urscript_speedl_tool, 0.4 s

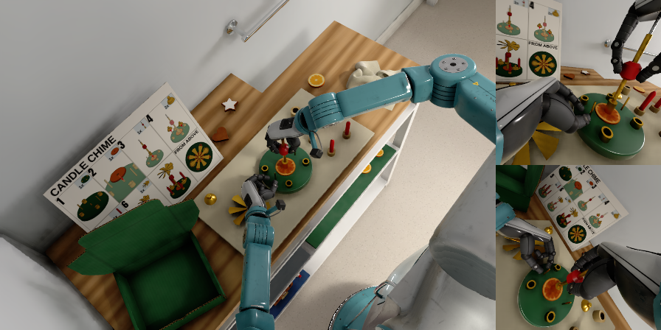R -28 1037 581, 0 100 0, -95 0 32, 19, tips 14 29 124, 24 63 125, 6 63 125. L -74 1137 533, 51 59 63, 77 2 -64, 3, tips 20 -34 123, 18 -59 123, 6 -44 73. Base. Camera 2027, -11 88 46, 99 12 0

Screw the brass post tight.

speedl(in_tool([-0.002, 0.003, -0.002, -0.01, 0.00, 1.93]), a=5) # right
rq_move(243) # right
set_thumb([0.000, 0.000, 0.000]) # right
set_index([0.000, 0.000, 0.000]) # right
set_middle([0.000, 0.000, 0.000]) # right
speedl(in_tool([0.000, 0.000, 0.000, 0.00, 0.00, 0.00]), a=5) # left
rq_move(220) # left
set_thumb([0.000, 0.000, 0.000]) # left
set_index([0.000, 0.000, 0.000]) # left
set_middle([0.000, 0.000, 0.000]) # left
set_base([0.000, 0.000, 0.000])
